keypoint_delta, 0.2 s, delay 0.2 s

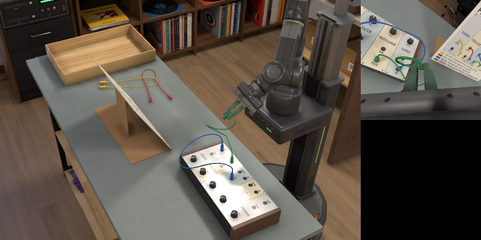R 172 1034 1294, -71 67 -19, -64 -52 56, 11. Base. Camera 2118, 0 63 77, 100 0 0

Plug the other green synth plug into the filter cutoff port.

R546528433524506471538531468 B500500500
